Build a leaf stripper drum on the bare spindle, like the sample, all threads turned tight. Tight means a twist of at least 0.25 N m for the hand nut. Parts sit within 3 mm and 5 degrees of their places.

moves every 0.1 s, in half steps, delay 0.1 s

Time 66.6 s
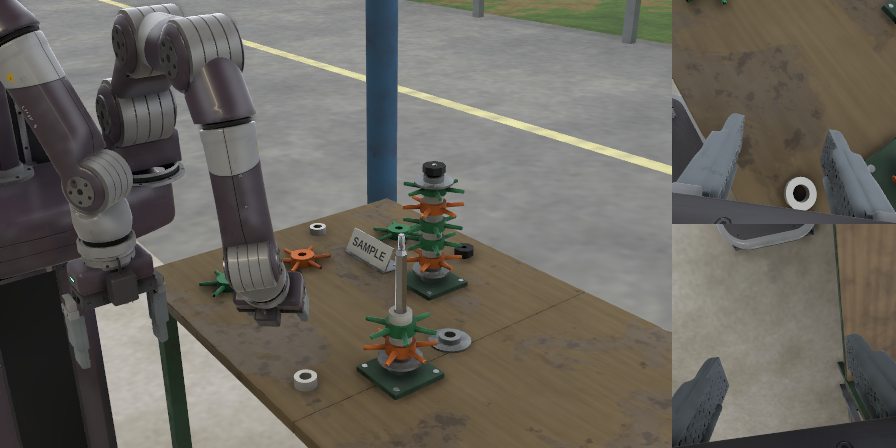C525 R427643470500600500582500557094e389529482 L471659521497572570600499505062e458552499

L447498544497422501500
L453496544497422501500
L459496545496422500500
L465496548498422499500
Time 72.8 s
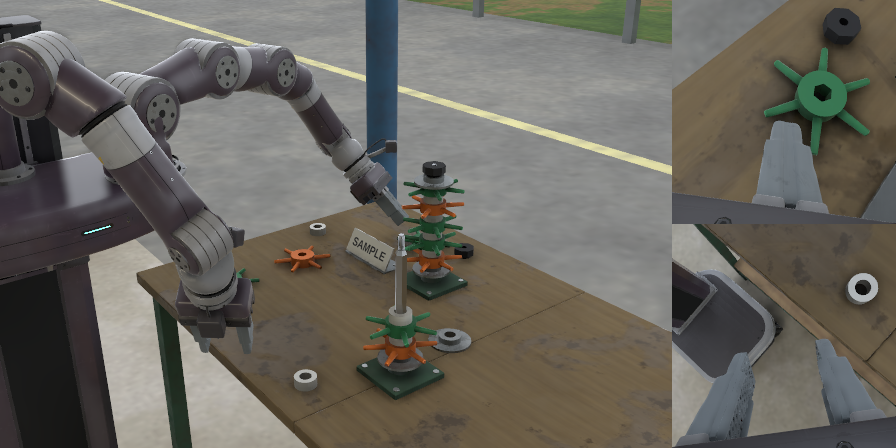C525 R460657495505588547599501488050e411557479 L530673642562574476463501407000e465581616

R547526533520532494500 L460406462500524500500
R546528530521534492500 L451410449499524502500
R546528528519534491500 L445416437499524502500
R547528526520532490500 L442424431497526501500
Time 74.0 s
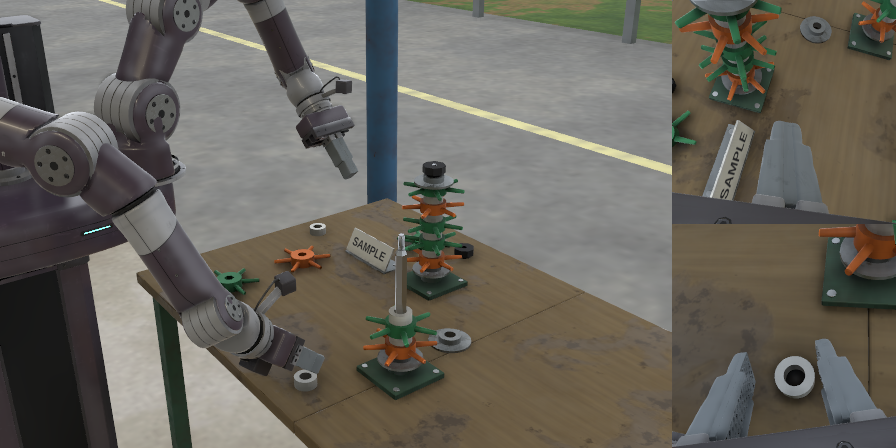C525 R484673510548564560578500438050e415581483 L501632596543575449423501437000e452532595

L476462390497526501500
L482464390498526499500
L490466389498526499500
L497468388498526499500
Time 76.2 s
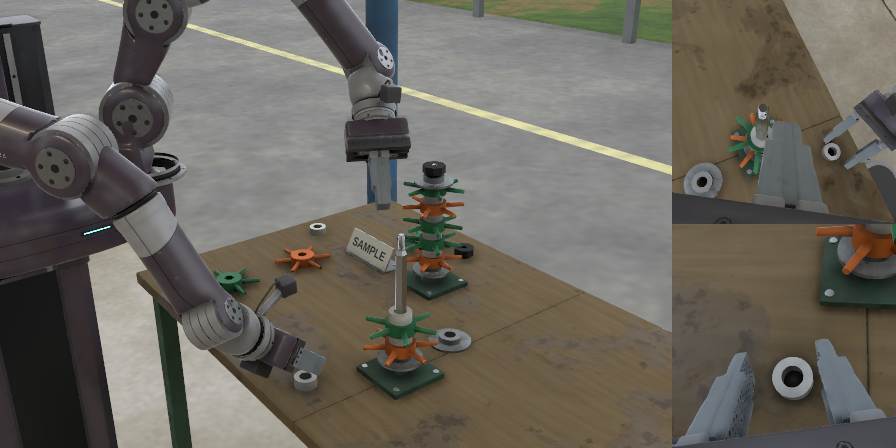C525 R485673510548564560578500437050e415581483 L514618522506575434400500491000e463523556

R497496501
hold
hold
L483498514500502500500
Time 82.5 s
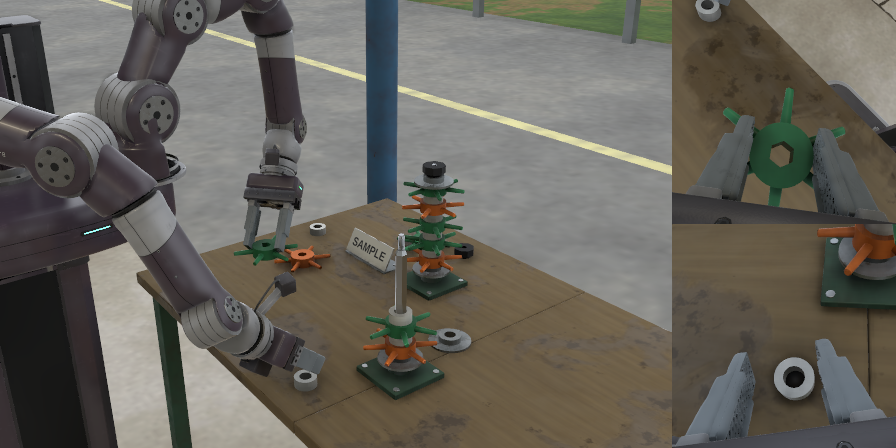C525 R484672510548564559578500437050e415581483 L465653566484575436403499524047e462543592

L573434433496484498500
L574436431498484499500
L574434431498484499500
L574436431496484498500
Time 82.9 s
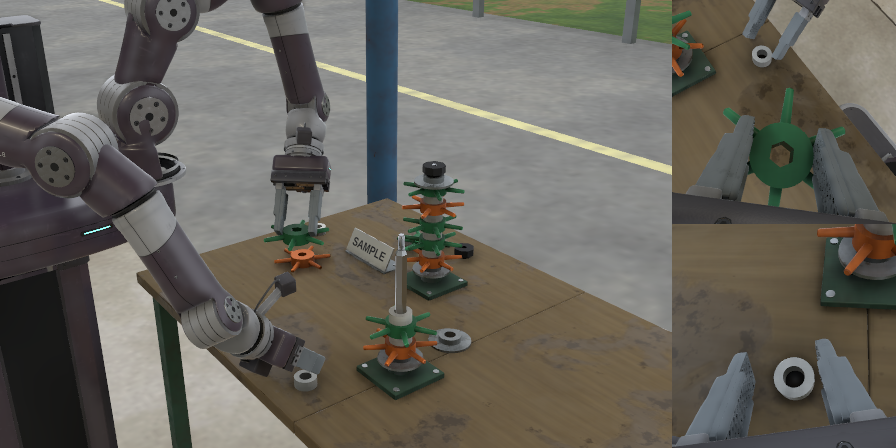C525 R485672510548564559578500437050e415581483 L480640552491575435401499513047e464532577

L574436431496484498500
L574438431496484498500
L575438429498484499500
L574442431498484499500
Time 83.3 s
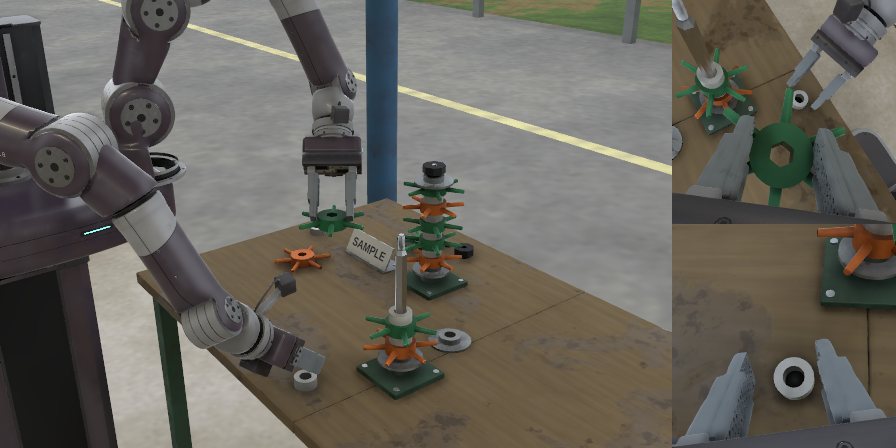C525 R485672510548564559578500437050e415581483 L498627536499575434400499501047e462524563

L569448437499486497500
L558460447497488497500
L541478464
L524490478498496499500
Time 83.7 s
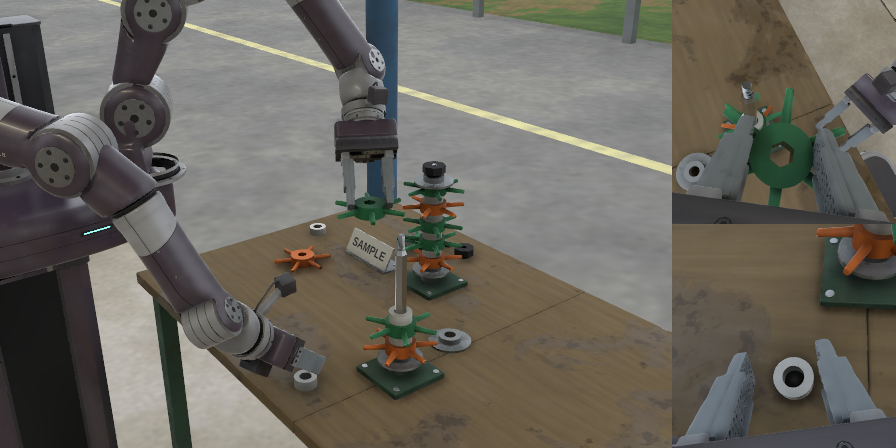C525 R485672510548564560578500437050e415581483 L511618525505575434400500493047e462523558

hold
hold
hold
hold
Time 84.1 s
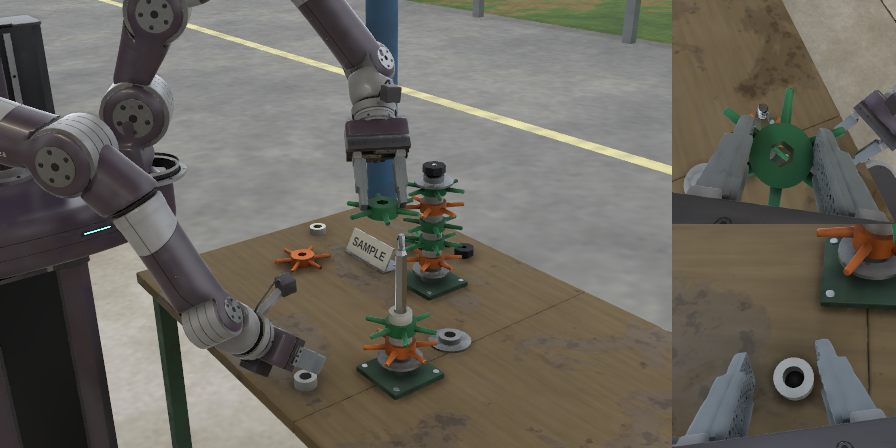C525 R485672510548564560578500437050e415581483 L514617522506574433400500491047e463523556

hold
R497498501
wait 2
R501482503 L503498488
R507470503 L514500474
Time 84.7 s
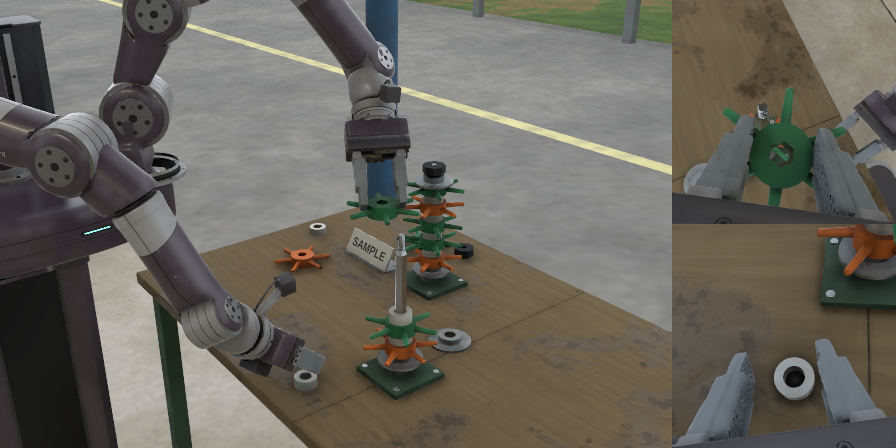C525 R484672510548564560578500437050e415581483 L514617522506574433400500491047e463523556

R509488504 L522502462
R505516504 L525502461
R501520503 L520500467
L512498475
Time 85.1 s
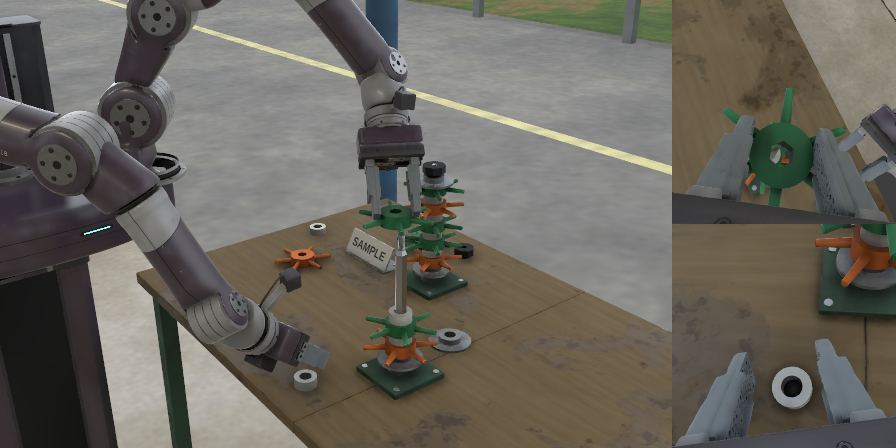C525 R486672511548565560578500437050e416581484 L520619513505575434400500491047e467526552

hold
hold
L497498501
hold
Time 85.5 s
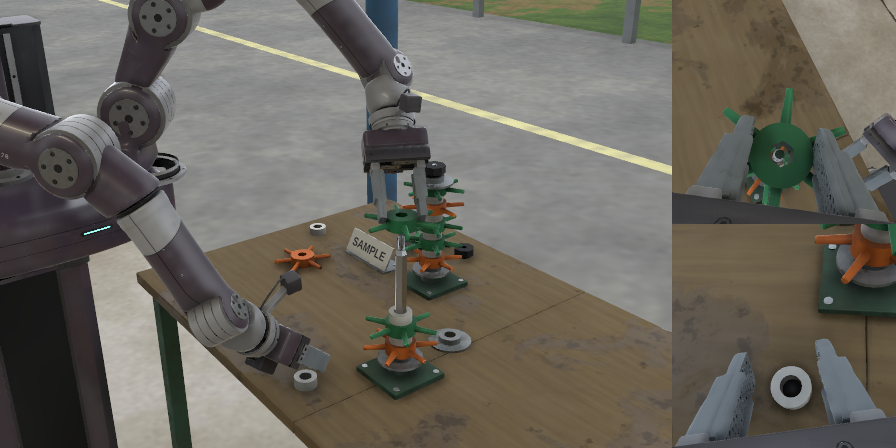C525 R486672511548564560578500437050e416581484 L521618512506574433400500491047e468526551

R498502499
R496516498 L496502498
R495530497 L495510496
R495534497 L497516497
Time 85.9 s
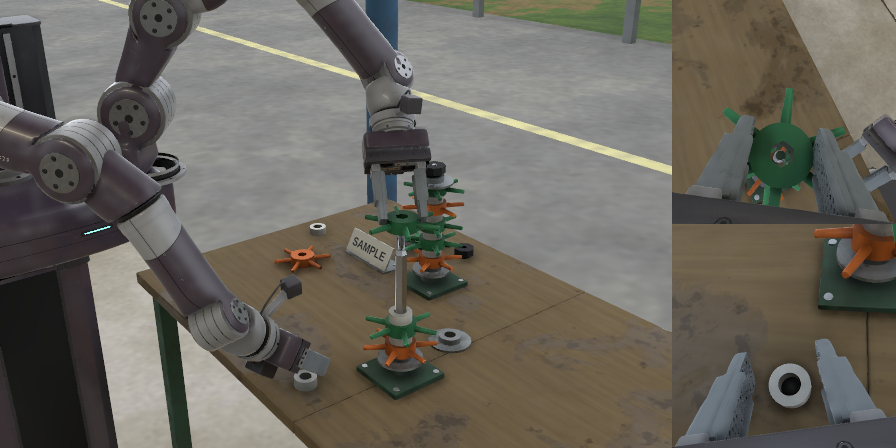C525 R486676511548564560578500437050e416585484 L521620511506575434400500491047e468527551

R496532498500500500460 L498522499
R496518500500500500460 L497530501
R497504501500502500460 L497538501
R496502500500502500490 L497546501
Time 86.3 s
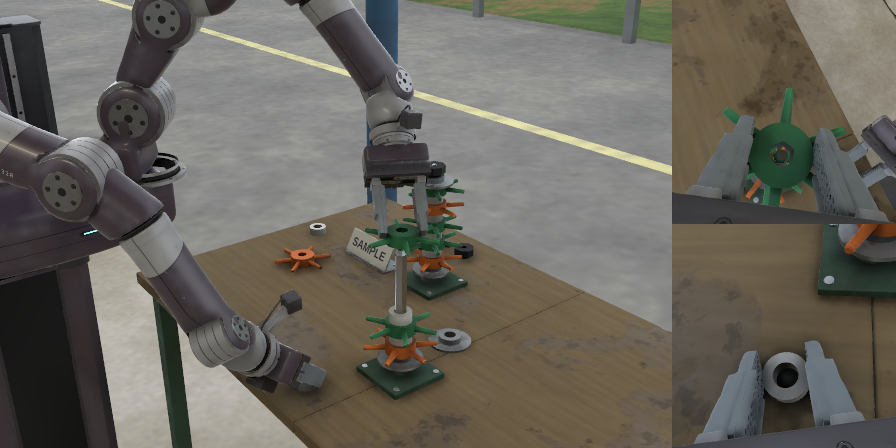C525 R486680510548564560578500437035e416589483 L521625511506574433400500491047e471529551

R496502500500500500490 L497552501
R496502500500500500490 L500566500
L500578500
L500580500
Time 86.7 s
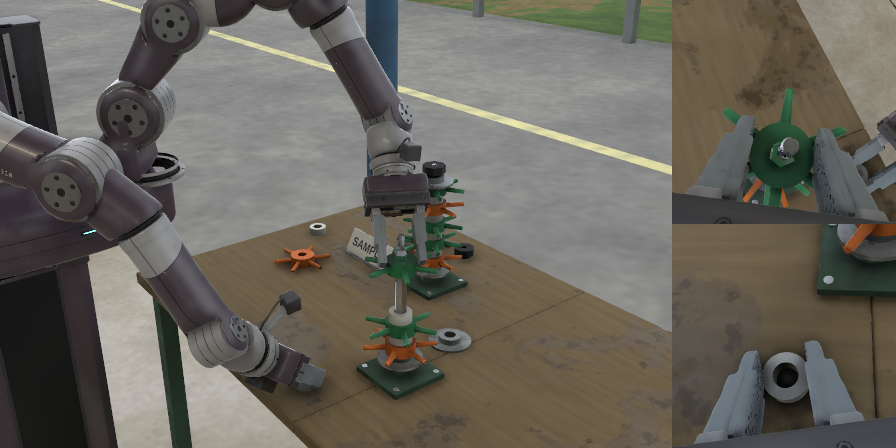C525 R486680510549564560578500437035e416589483 L520638511506575434400500491047e477536551

R497502501 L499574502
L499554502
L500534500
L500516500
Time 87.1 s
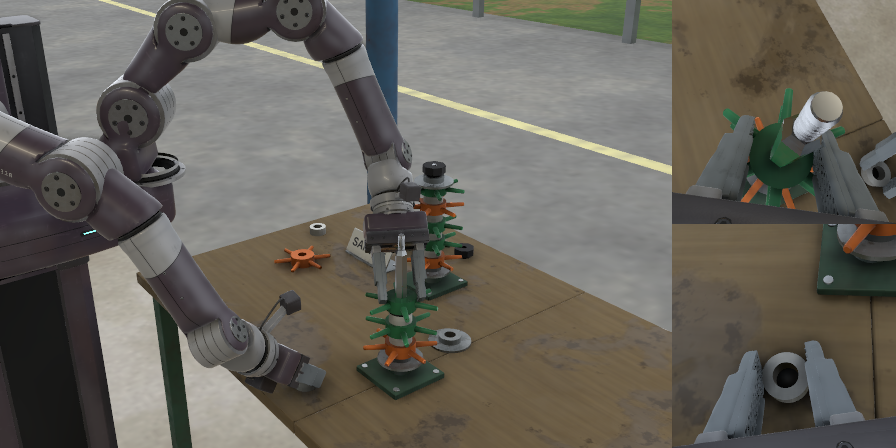C525 R486680510548564560578500437035e416589483 L520652511506574433400500491047e483548551

hold
hold
R499482502 L500504500500500500515
R504460502500502500500
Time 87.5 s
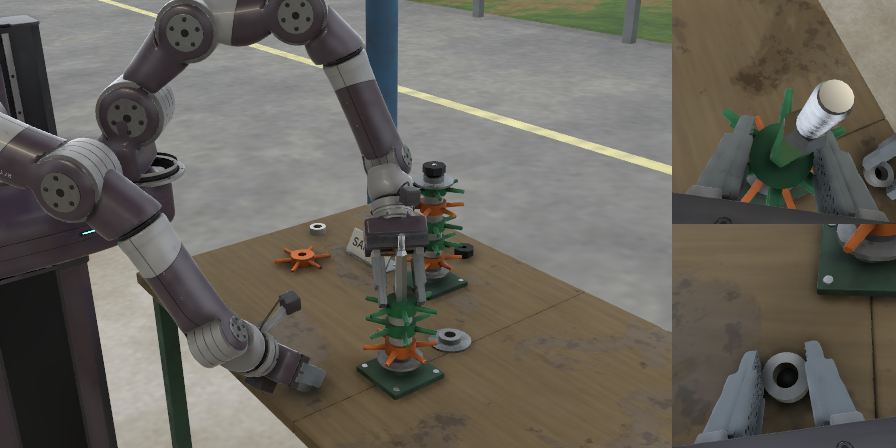C525 R486680510548564560578500437035e416589483 L520653511506574433400500491047e484549551

R516432499500508500500
R521416499500512500500 L494492504
R527404499500512500500 L491478515
R531400499500514500500 L490466531501498498500
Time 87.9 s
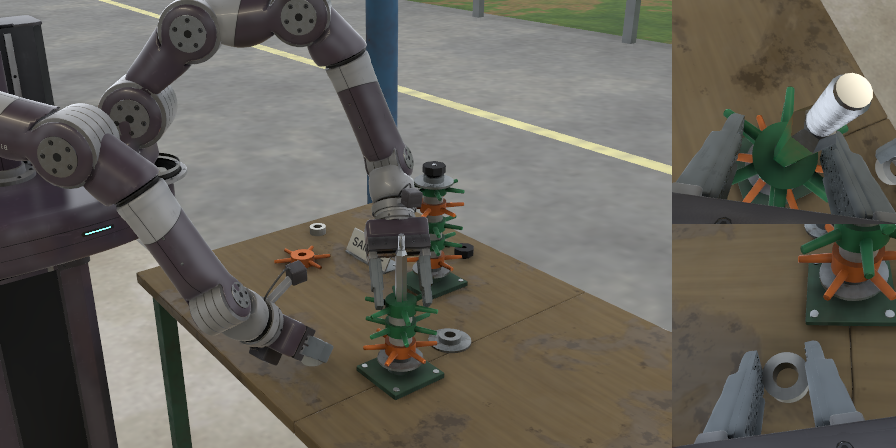C525 R491663510553564556573500431035e415574485 L520653512506574433400500491062e484548551

R538400498500514500500 L486458553500492500500
R541402497500514500500 L479458574500488500500
R541402497500516500500 L469468589500484500500
R541400497498516499500 L464482596500482500500
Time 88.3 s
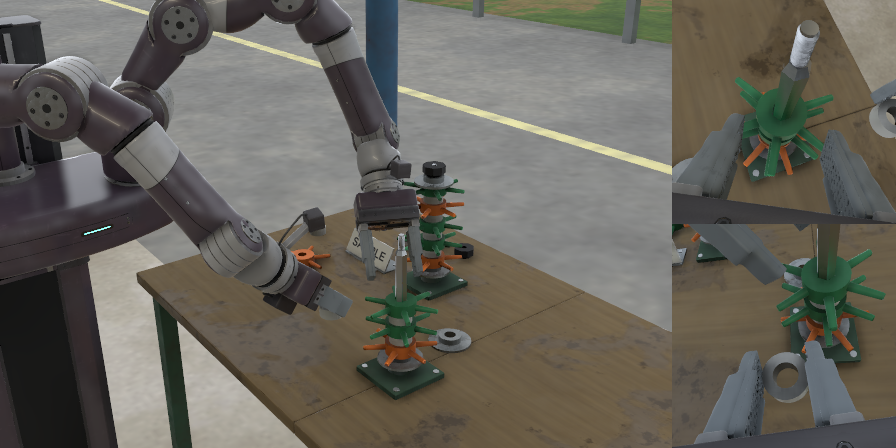C525 R498645509557564551566501425035e414564487 L518645524510574434401500485062e479542557

R543402498498514499500 L461494599500482500500
R543406498501514498500 L460504600500484500500
R541414497501514498500 L458512600502484501500
R537426497501512498500 L455518596502484501500
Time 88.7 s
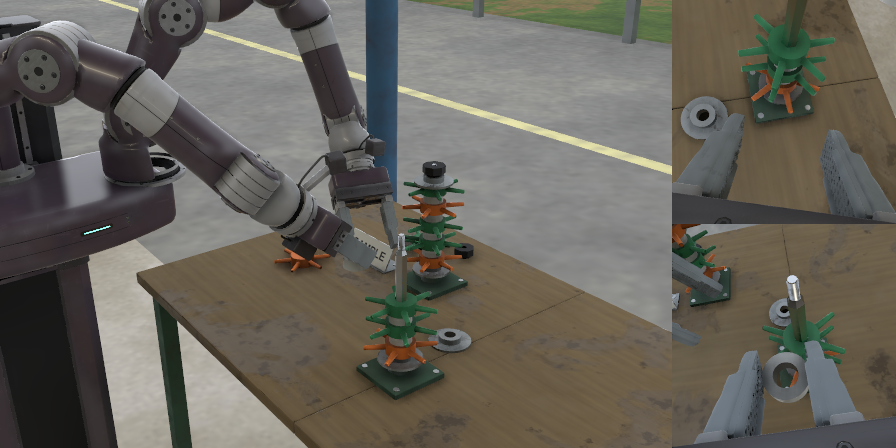C525 R507625509562564544558501418035e412553489 L510645544519574435404500472062e473539570

R528450497501510498500 L455522596502482501500
R518474499 L454524595501482503500
R509488500 L454528595499482502500
L454530593500484500500
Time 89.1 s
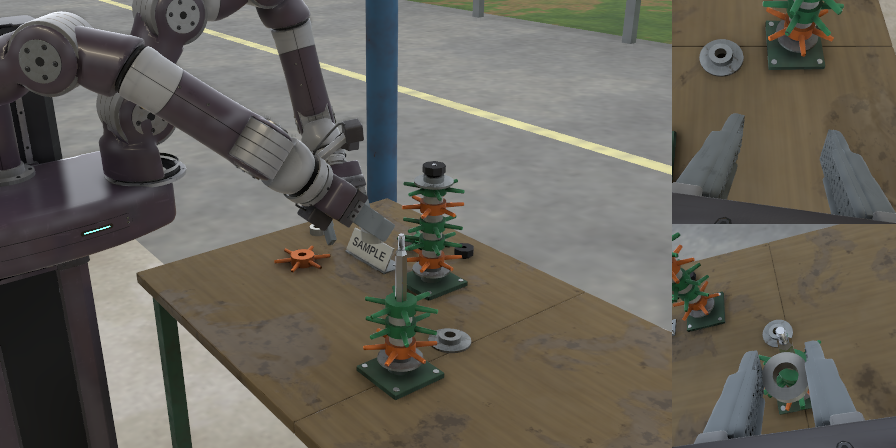C525 R513616509565564541553501415035e412551491 L501649564527574438408500460062e466541584

L454532593502484501500
L454534593502484501500
L454536593502482501500
R497498501 L455538592502482501500
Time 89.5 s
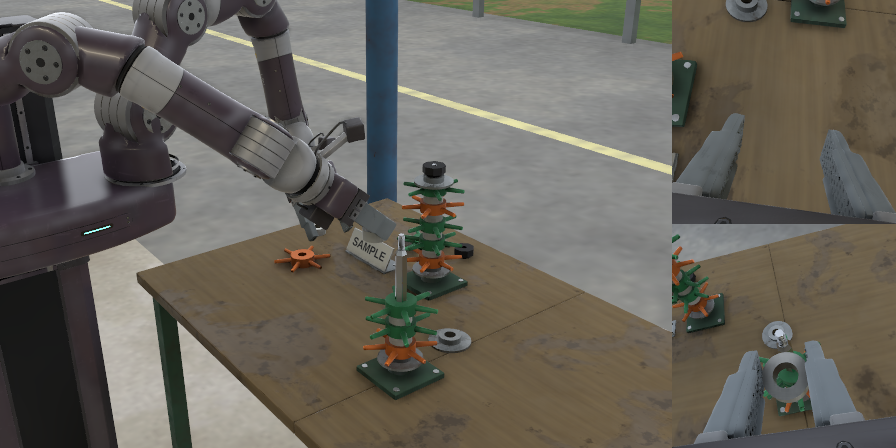C525 R513616509565564541553500415035e413551491 L491657586535574442415500448062e457549602

L453540591502482501500
L454542589502482501500
L459540583502484501500
L464538572501486503500
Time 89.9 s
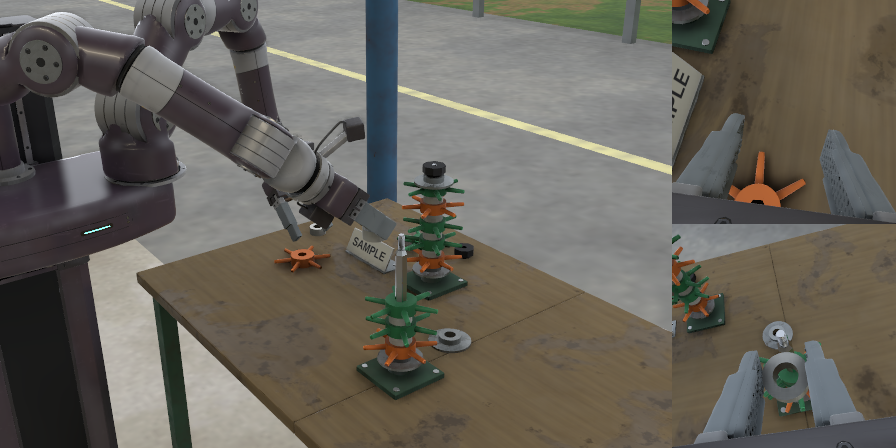C525 R513616509565564541553500415035e413551491 L483664602542574446421500439062e450555611

L471532553501488503500
L482526534
L491514515
hold
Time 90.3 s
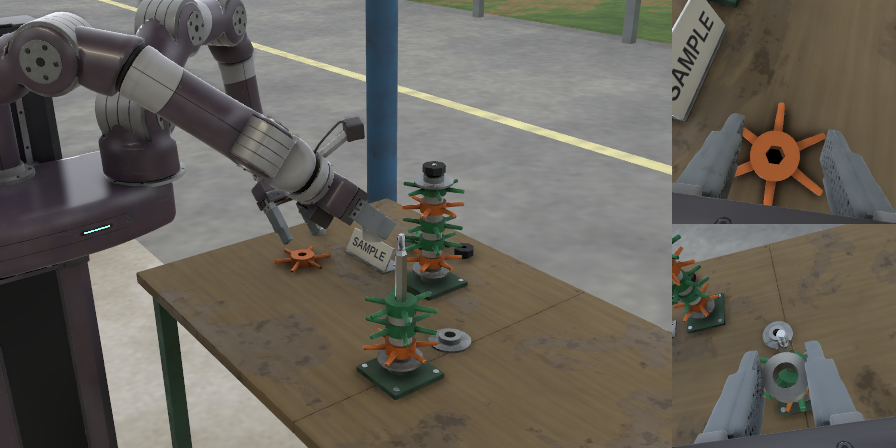C525 R513616509565564541553500415035e413551491 L478671612544574449425499434062e443563618

hold
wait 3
L501500498
hold
hold
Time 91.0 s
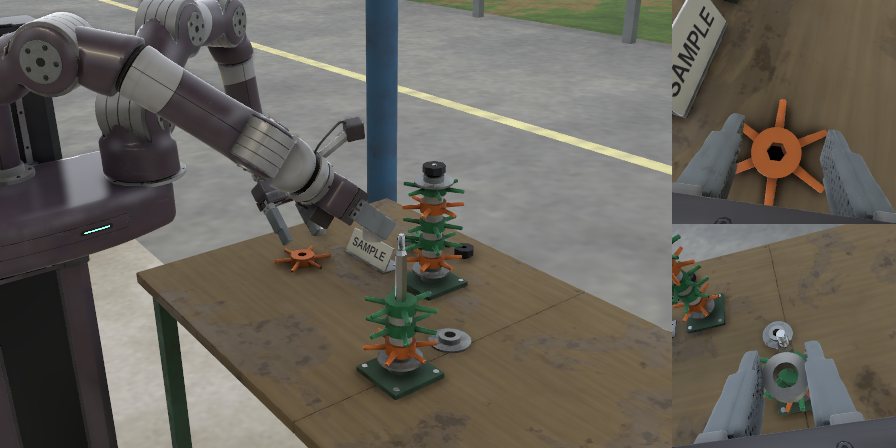C525 R513616509565564541553500415035e413551491 L478671612544574450425500434062e444563618

hold
R510500507 L502510496501498498500
R524500515 L503524495
R536502523 L505536494500498500500
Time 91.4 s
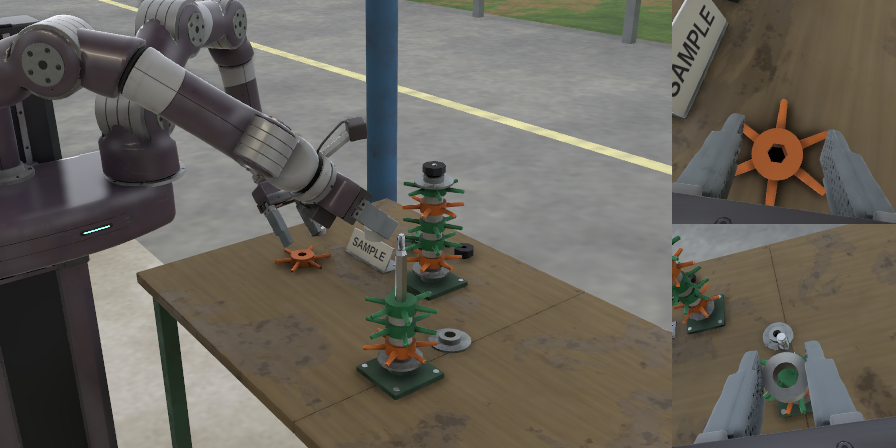C525 R514617510565564541553501415035e413552491 L479673612545574450426500433062e444564618

R537500524 L504540495
R530500521 L502534496
R521498512 L498522499
R508498506 L496510498
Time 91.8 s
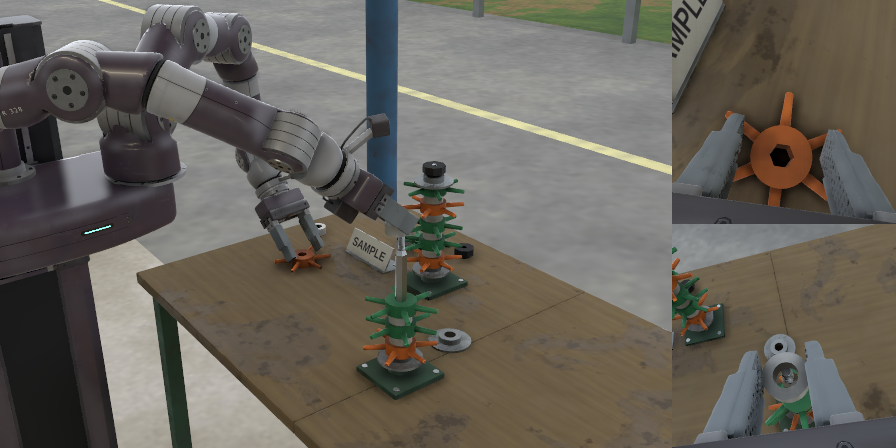C525 R522617515564565541553501415035e418562494 L480681611545574450426500433062e445572620

R502498501
R498498499
L500498500500500500460
L500498500500500500460
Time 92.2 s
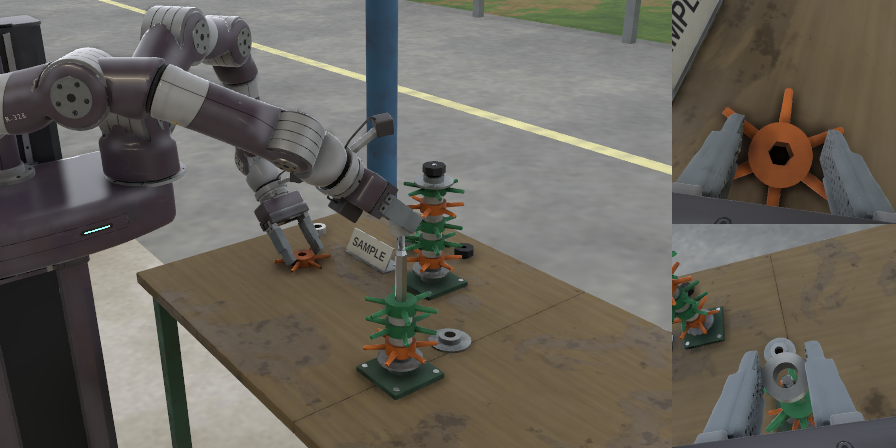C525 R523617515565564541553500415035e418563494 L479681611545574450426500433057e445573620

L498498499500500500460
L498498499500500500490
L499498497500500500490
L499498497500500500490
hold
L498498499
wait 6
R496500498
hold
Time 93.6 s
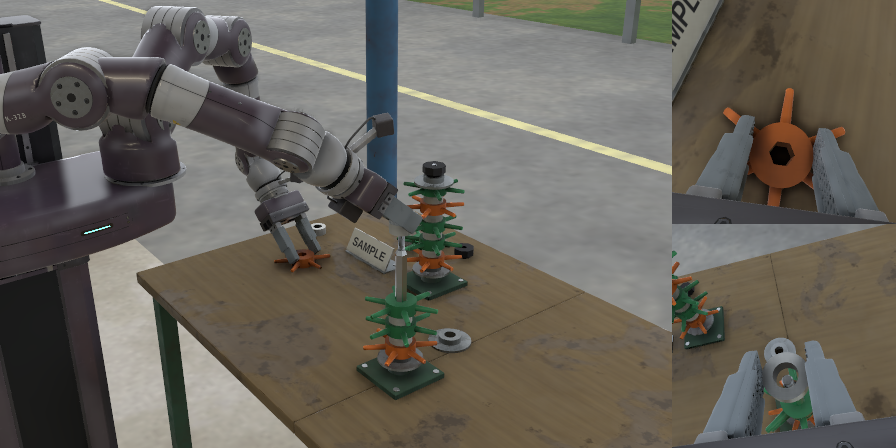C525 R523617515565564541553500415035e418563494 L479681611545574450426500433047e445573620

R496498498
hold
hold
R498506499
R499512502
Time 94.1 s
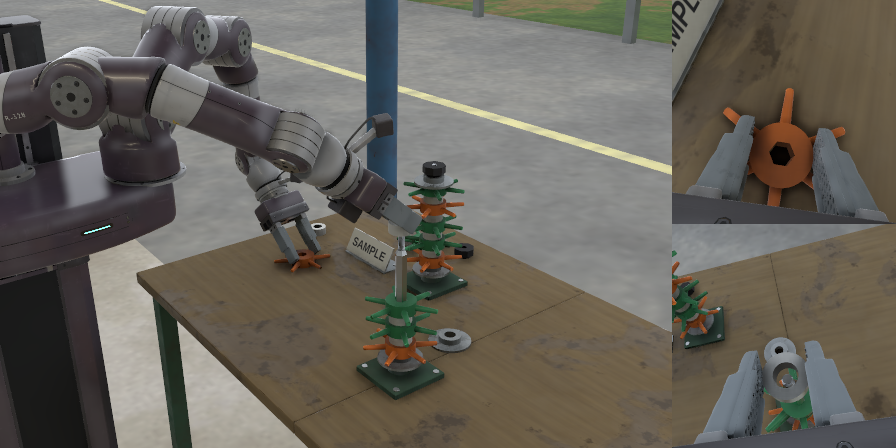C525 R522617515565564541553500415035e418563494 L479681611545574450426500433047e445573620

R499524502
R497532501498500499500
R496540498
R496544498
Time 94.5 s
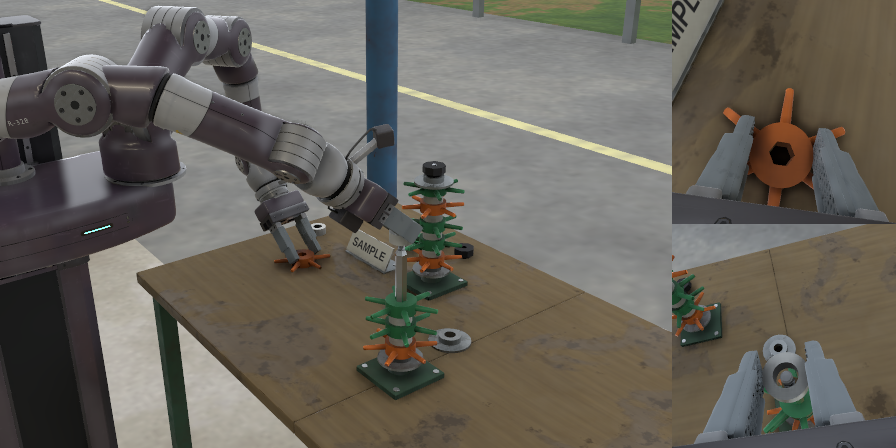C525 R523623516565564541553500415035e419567494 L479681611545574450426500433047e445573620

R495556497
R496566498
R496572498
R495568497
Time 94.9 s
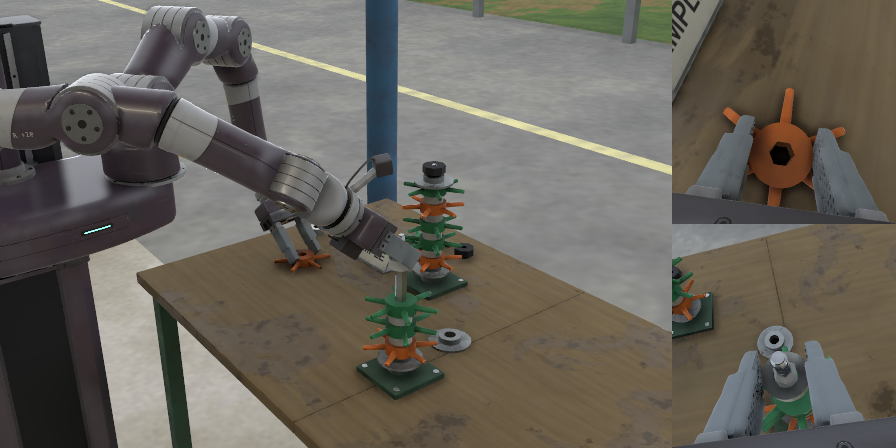C525 R523634516565564541553500415034e420573494 L479681611545574450426500433047e445573620

R495552497
R496536498
R496516498
R496504498
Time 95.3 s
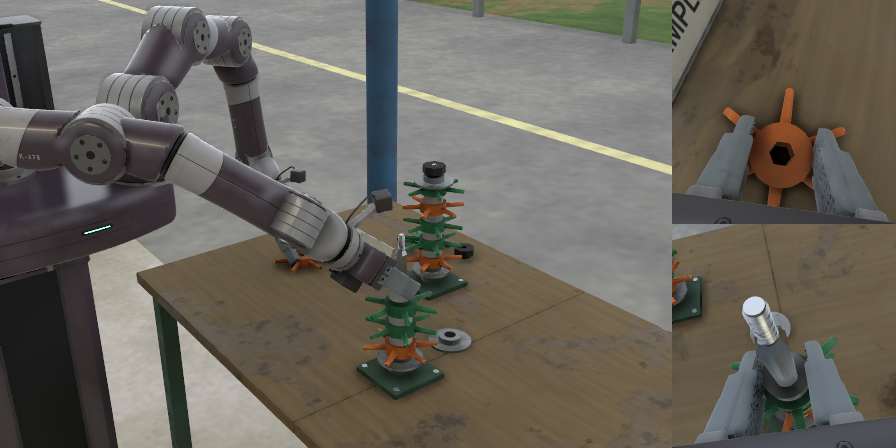C525 R523646516565564541553500415034e421582494 L479681611545574450426500433047e445573620

hold
hold
R496502498500500500516 L502478492
L506456483
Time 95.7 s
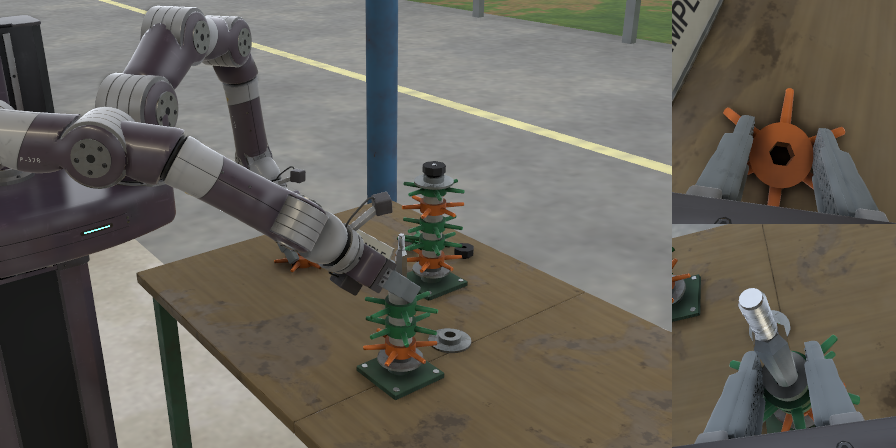C525 R523646516565564541553500415034e421582494 L479681611545574450426500433047e445573620

L514436465
R495494496 L519424449500502500500
R485480489 L523420436500504500500
R471466482 L528420431498504499500
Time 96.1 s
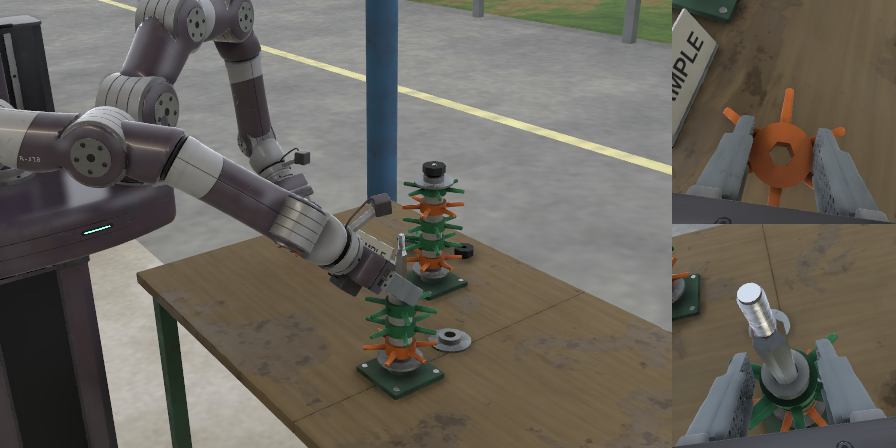C525 R522645515565564541553500415050e421580494 L483666602544575451425500433047e448556612

R455446473500502500500 L530422426498504499500
R444434465501504503500 L531424424498504499500
R437426460501506503500 L531428419498504499500
R432424457499506502500 L532430418499504497500
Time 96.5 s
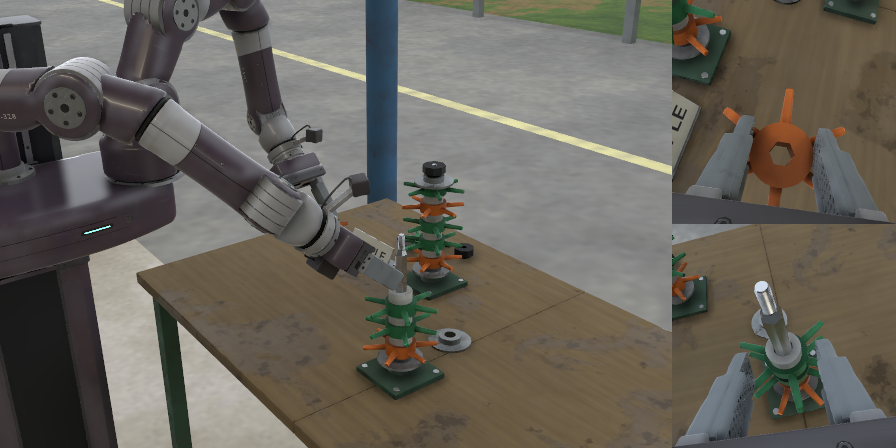C525 R513634509566564539551500414050e417565492 L489652588543575450424500435047e451544602

R426428455499506502500 L532432416499504497500
R425434452499504502500 L535434415
R421450446501504503500 L536438413496504498500
R420474445501504503500 L536442413
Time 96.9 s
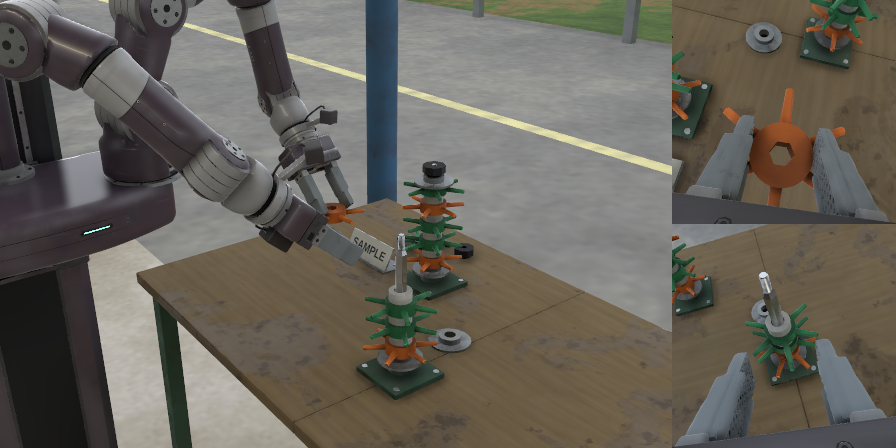C525 R499620499568564536547499412050e405545488 L497639571542575449423501437047e453532586

R440524454499504502500 L537444411498504499500
R462572467499506502500 L538446409
R485602480499506502500 L539450406498504499500
R500606491500506500500 L539454406
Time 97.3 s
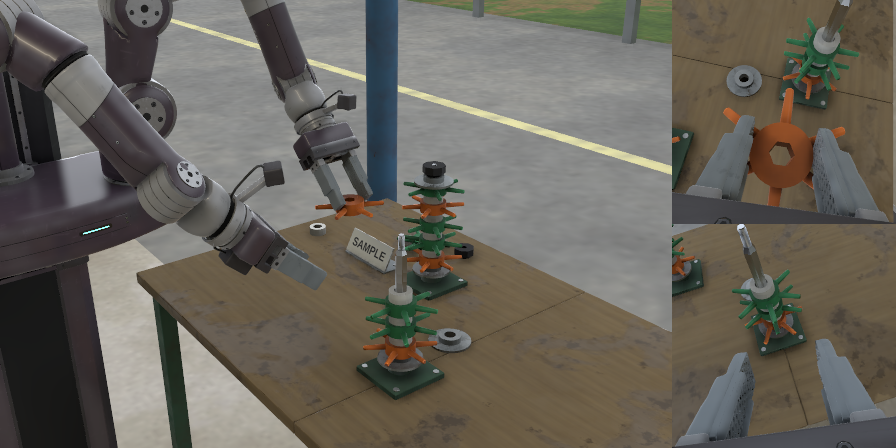C525 R489628491569564533543500410050e399542484 L504628553541575448421500438047e453524571

R508606497500506500500 L539456406498504499500
R510606502500506500500 L538460405
R512598503500506500500 L538466403498504499500
R512586503500506500500 L539472401
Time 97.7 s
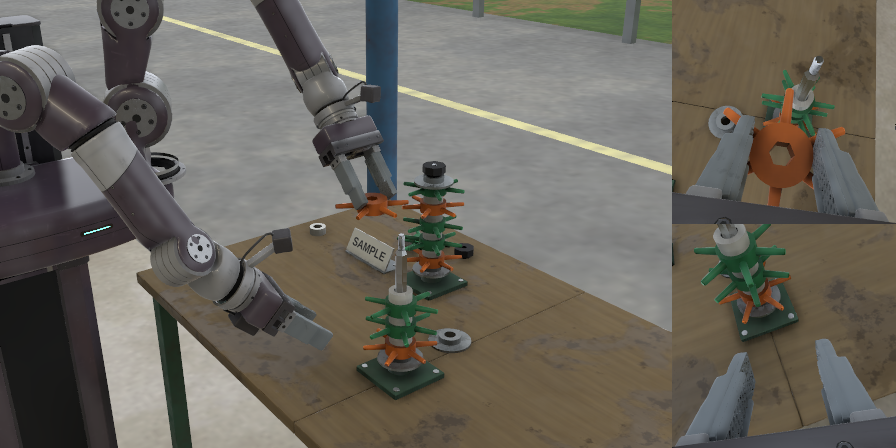C525 R492653490570565530540500408050e407564483 L514620531539575447420500441047e452519556

R509564504 L537480407496504498500
R504544502 L532490418
R500522500 L522498442
L512504464
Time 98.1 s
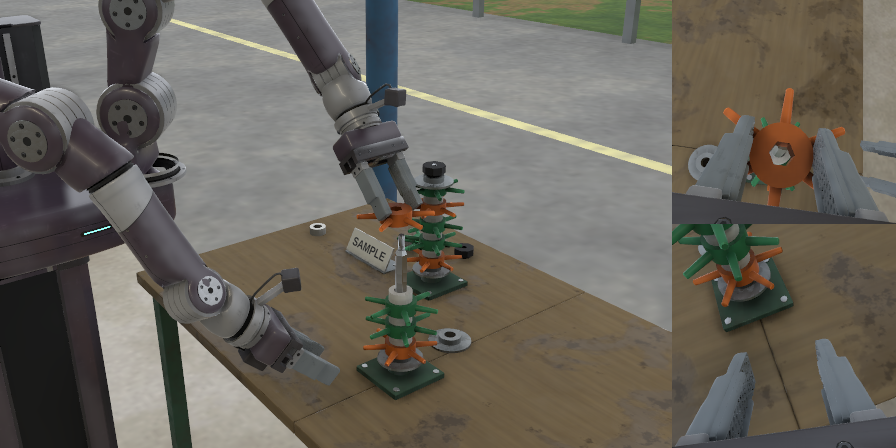C525 R493663490570565529538500408050e409572483 L521618515539575446419500442047e455519551

L506504483
hold
hold
hold
R497498501
